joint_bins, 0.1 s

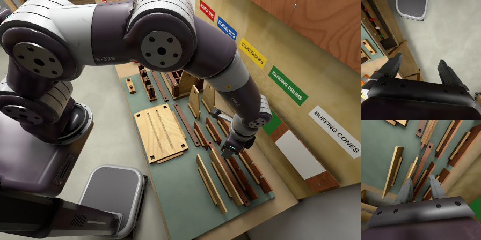R joints 82 43 30 68 1 41 29, 125 -647 138, 1 3 -100, 92 -39 0, 43. L joints -3 7 16 117 0 40 2, 375 173 301, 0 0 -100, 0 100 0, 94. Torso joints 818. Base. Camera -134 -513 679, 55 7 -83, 13 -99 0

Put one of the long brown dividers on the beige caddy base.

134 142 121 114 129 135 150 102 128 128 128 128 128 128 128 255 128 128 128 128
